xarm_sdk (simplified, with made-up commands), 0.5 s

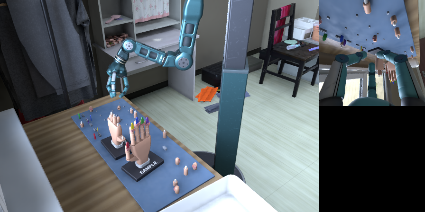R 419 176 125, -7 65 -75, -90 29 33, 29, tips 0 -23 152, 20 11 152, -20 11 152. Base. Camera -41 1267 783, 19 -82 -53, -98 -20 -4
arm.set_servo_cartesian([419.1, 176.4, 125.1, 156.2, 34.4, -122.0])
arm.set_gripper_position(166)
arm.move_thumb(0.0, -22.7, 152.3)
arm.move_index(19.6, 11.3, 151.8)
arm.move_middle(-19.8, 11.4, 152.1)
base.move(0.0, 0.0, 0.0)

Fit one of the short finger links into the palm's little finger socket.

arm.set_servo_cartesian([434.9, 124.5, 63.2, 146.6, 43.4, -128.5])
arm.set_gripper_position(167)
arm.move_thumb(0.0, -22.9, 152.4)
arm.move_index(19.0, 11.3, 151.6)
arm.move_middle(-20.0, 11.7, 152.2)
base.move(-0.1, 0.0, 0.0)
